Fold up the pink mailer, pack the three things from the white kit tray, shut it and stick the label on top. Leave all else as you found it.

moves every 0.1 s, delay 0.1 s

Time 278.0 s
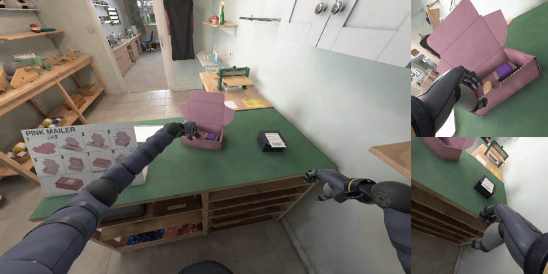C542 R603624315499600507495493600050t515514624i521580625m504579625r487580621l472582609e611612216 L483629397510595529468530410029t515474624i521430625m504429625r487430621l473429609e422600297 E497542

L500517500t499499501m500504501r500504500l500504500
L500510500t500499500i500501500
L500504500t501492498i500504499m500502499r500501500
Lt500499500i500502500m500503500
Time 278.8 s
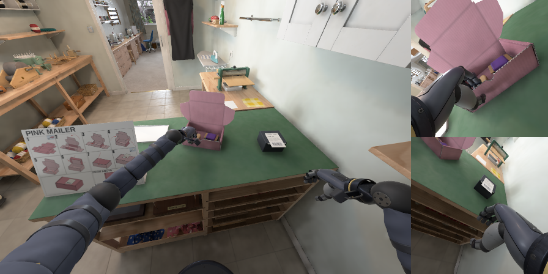C542 R603624315499600507495493600050t515514624i521580625m504579625r487580621l472582609e611612216 L482637397510595529468531410014t515466623i521438625m504437625r487437621l473436609e423602295 E497542

Lt500497501i500503501m500504501r500505500l500505500
Lt500496500i500504500m500505500r500505500l500504500
Lt500495500i500505500m500506500r500505500l500505500
Lt500495500i500506500m500506500r500505500l500505500
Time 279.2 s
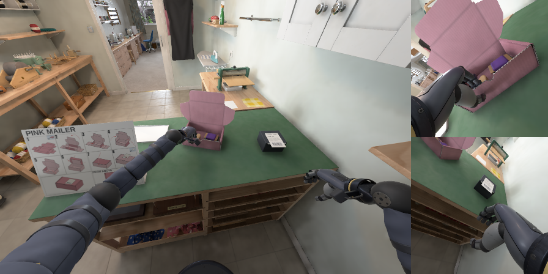C542 R603624315499600507495493600050t515514624i521580625m504579625r487580621l472582609e611612216 L482637397510595529468531410007t515464625i521442625m504443626r487444622l473441609e423602295 E497542

Lt500495500i500505500m500506500r500505500l500505500
Lt500498499m500501499r500505500l500505500
Lt502484493i499508496m501504497r500504500l500504500
Lt504470485i499515492m501507495r501504498l501502500
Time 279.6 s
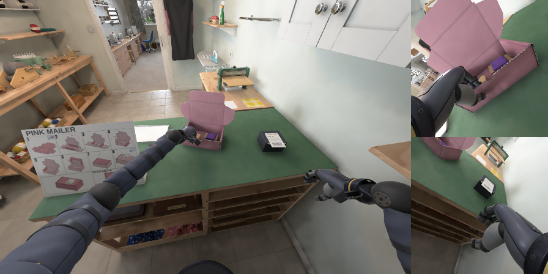C542 R603624315499600507495493600050t515514624i521580625m504579625r487580621l472582609e611612216 L482637397510595529468531410000t515462625i521447626m504448625r487449622l472448609e423602295 E497542

Lt505462479i498519490m501510495r501506497l501502499
Lt504464480l501503499
Ll500502499
hold
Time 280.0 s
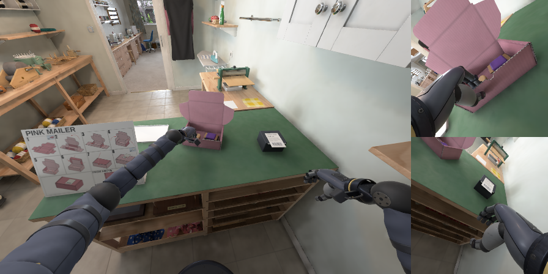C542 R603624315499600507495493600050t515514624i521580625m504579625r487580621l472582609e611612216 L482637397510595529468530410000t516459624i523446625m505449625r487450621l473449609e423602295 E497542

Lt503466481l501501500
L500498499
hold
hold
